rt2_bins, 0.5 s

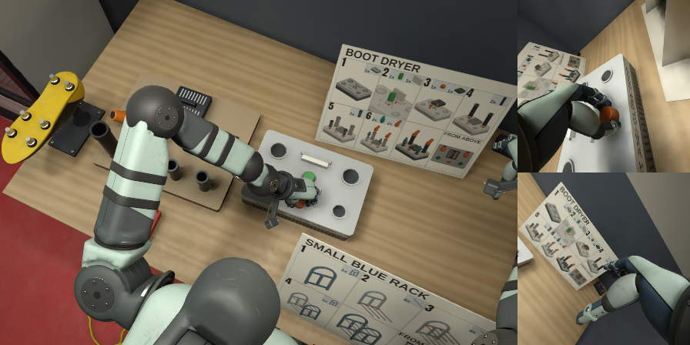R 563 -319 374, 0 0 -100, 98 22 0, 81, tips 13 -10 103, 18 89 104, 3 90 105, -11 90 102. L 433 -4 87, -2 0 -100, -61 79 1, 28, tips 15 -19 104, 21 -57 105, 2 -61 105, -8 -36 47. Base. Camera 106 -39 1124, 32 15 -94, 44 -90 1

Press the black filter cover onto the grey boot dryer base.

0 128 128 128 128 128 128 0 128 128 128 128 128 128 128 128 128 128 128 128 132 140 159 128 128 135 63 127 137 129 127 118 129 130 119 128 128 129 133 128 128 128
